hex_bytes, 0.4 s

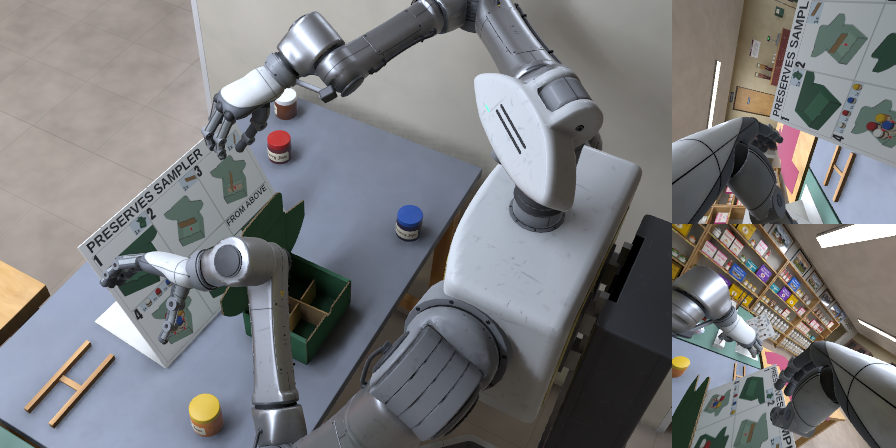R -181 972 1019, -33 94 -9, -79 -33 -51, 24, tips 15 30 134, 26 70 136, 7 70 135, -11 43 71. L -323 1113 778, -55 76 -35, 70 19 -69, 104, tips 8 16 130, 25 -119 131, 6 -119 132, -11 -120 128. Base. Camera 1354, 0 76 66, 100 0 0

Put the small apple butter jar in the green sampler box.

7FD7EA855800800800C6C80080080080080080080080080080080080083281483D800800800000800800800800800800800800800800800800800800800
